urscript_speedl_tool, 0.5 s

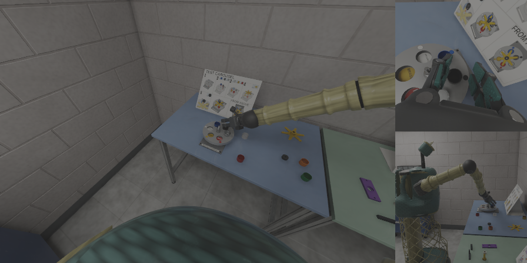R 190 565 640, -26 68 69, 93 0 36, 48. Camera 1466, 0 71 70, 100 0 0

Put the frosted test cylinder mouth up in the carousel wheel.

speedl(in_tool([-0.052, 0.103, -0.056, -0.41, -0.01, 0.39]), a=5)
rq_move(146)
